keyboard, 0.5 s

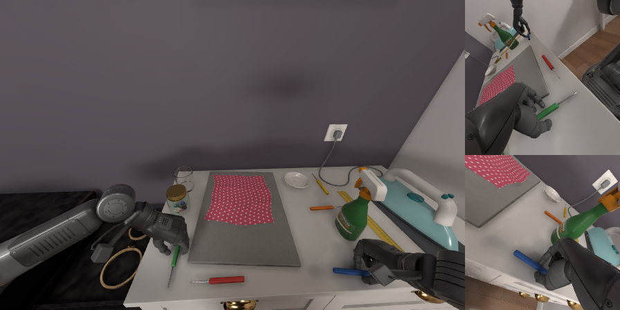R 341 478 189, 0 100 -4, 9 4 100, 6, tips 15 31 124, 16 62 126, 6 44 74, -10 40 66, -21 39 60. L -170 479 241, -4 100 0, -100 -4 -4, 16, tips 15 -25 125, 15 -68 125, 6 -44 74, -10 -40 66, -22 -39 60. Base. Camera 706, 0 52 85, 100 0 0

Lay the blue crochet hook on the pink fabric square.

R> a7 r27 w6 x6 thumb 1 5 -1 index 1 -6 -1 L> x1 index -1 0 1
